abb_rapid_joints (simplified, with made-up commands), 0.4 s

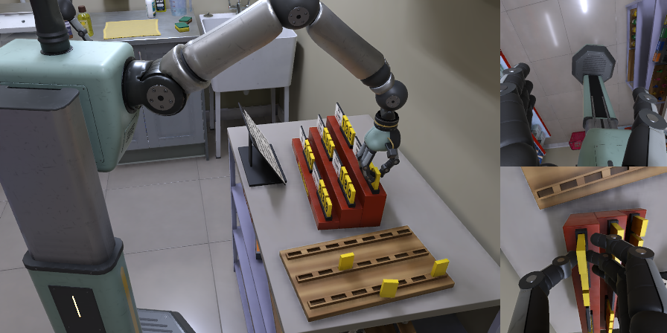R joints 3 129 -73 88 -22 41 -14, 159 -777 183, -1 0 -100, -17 98 0, 6, tips 0 -15 144, 23 18 147, 0 9 146, -23 18 147. L joints 156 33 -115 121 -75 53 -97, 381 150 433, 0 0 -100, 0 -100 0, 126, tips 0 76 145, 23 -74 147, 0 -74 147, -23 -74 147. Torso joints 793. Base. Camera -849 -524 890, 82 8 -57, 9 -100 0
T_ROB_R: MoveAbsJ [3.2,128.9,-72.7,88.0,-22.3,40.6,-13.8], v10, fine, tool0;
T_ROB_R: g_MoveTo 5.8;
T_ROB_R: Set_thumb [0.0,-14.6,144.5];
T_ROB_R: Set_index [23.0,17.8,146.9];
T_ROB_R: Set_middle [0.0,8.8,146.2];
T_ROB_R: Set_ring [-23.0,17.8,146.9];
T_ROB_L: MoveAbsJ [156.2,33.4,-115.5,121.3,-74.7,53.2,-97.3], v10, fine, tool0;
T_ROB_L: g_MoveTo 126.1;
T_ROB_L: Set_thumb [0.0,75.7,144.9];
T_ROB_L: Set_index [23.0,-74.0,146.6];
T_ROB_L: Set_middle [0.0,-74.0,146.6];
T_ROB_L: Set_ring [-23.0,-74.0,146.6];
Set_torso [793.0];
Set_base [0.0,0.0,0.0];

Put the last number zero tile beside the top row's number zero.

T_ROB_R: MoveAbsJ [3.2,128.0,-72.8,87.9,-22.2,39.7,-13.8], v30, fine, tool0;
T_ROB_R: g_MoveTo 0.0;
T_ROB_R: Set_thumb [0.0,-9.7,142.5];
T_ROB_R: Set_index [23.0,18.4,146.6];
T_ROB_R: Set_middle [0.0,0.5,142.4];
T_ROB_R: Set_ring [-23.0,18.4,146.6];
